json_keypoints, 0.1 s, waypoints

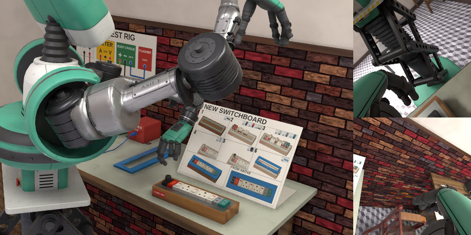R 475 -147 606, 0 0 -100, 100 0 0, 96, tips 15 -12 123, 21 106 124, 4 106 125, -13 107 122, -28 104 102. L 417 230 135, 0 -1 -100, 92 39 0, 42, tips 15 -18 124, 24 -75 126, 7 -75 126, -10 -40 66, -22 -39 59. Base. Camera -129 -1068 744, 38 87 -31, 92 -38 6
{"right": {"points": [474.9, -147.6, 726.4, 417.0, -147.4, 606.4, 533.0, -147.5, 606.5], "thumb": [14.9, -12.0, 123.1], "index": [21.1, 105.7, 124.2], "middle": [3.9, 106.3, 125.3], "ring": [-12.5, 106.7, 121.6], "little": [-28.1, 104.4, 102.2]}, "left": {"points": [417.0, 231.1, 255.1, 445.4, 242.6, 135.1, 388.7, 218.3, 135.2], "thumb": [14.6, -18.4, 124.1], "index": [24.1, -74.9, 125.5], "middle": [6.5, -75.3, 125.5], "ring": [-9.8, -40.3, 66.3], "little": [-21.7, -39.5, 59.2]}, "base": [0.0, 0.0, 0.000]}

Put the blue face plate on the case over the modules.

{"right": {"points": [474.4, -147.5, 726.1, 416.3, -147.4, 606.2, 532.3, -147.4, 606.1]}, "left": {"points": [418.1, 231.3, 255.1, 445.8, 244.9, 135.1, 389.8, 219.7, 135.1], "thumb": [14.6, -18.2, 124.1], "index": [24.1, -75.0, 125.5], "ring": [-9.8, -40.3, 66.0], "little": [-21.5, -39.5, 59.3]}, "base": [-0.2, 0.0, -0.001]}
